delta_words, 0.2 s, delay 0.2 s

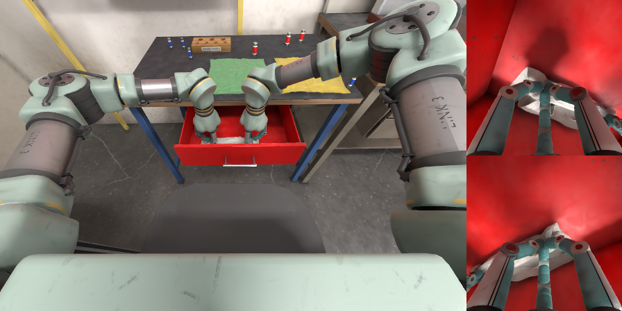R 65 495 424, 0 100 5, 50 5 -86, 0, tips 0 -8 144, 10 4 143, -5 2 144. L -96 495 423, 0 100 6, 49 -5 87, 1, tips 0 8 145, 11 -5 145, -5 -2 144. Base. Head 0 55. Camera 1189, -1 82 57, 100 1 0

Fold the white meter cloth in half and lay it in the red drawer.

R down 4 away 2 tipaway 1t500511494i488495493m515492490 L down 5 away 2 tipaway 0 close 1t500489494i484508491m513507492 B500500500
